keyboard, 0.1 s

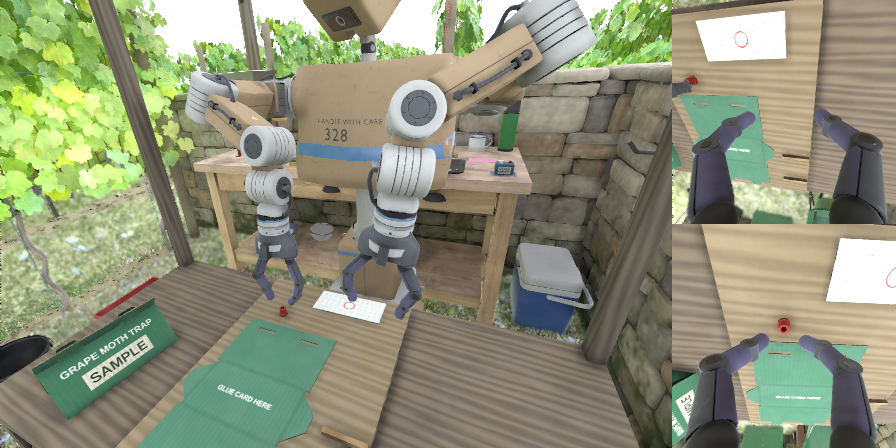R -143 409 517, -4 99 -10, 92 0 -39, 33, tips 0 -25 146, 0 25 147. L 45 351 414, -16 98 6, 91 17 -38, 67, tips 0 42 146, 0 -41 147. Base. Camera 469, -3 43 90, 100 6 0

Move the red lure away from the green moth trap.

R> f4 x10
